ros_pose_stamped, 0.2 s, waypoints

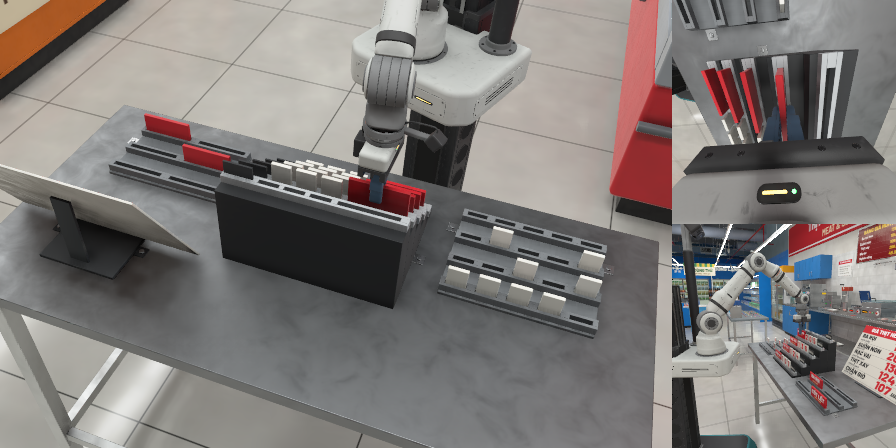R 567 279 174, 0 -1 -100, 94 34 0, 7. Base. Camera 1303 768 957, -56 -44 -70, -64 77 3
pose: {position: {x: 0.5671, y: 0.2787, z: 0.1740}, orientation: {x: 0.576, y: 0.817, z: -0.001, w: 0.004}}
gripper: {position: 0.0073}
base: {forward: 0.0000, left: 0.0000, turn_left: 0.000}

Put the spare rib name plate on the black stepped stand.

pose: {position: {x: 0.5673, y: 0.2788, z: 0.1638}, orientation: {x: 0.576, y: 0.817, z: 0.000, w: 0.004}}
gripper: {position: 0.0003}
base: {forward: -0.0001, left: 0.0000, turn_left: 0.000}
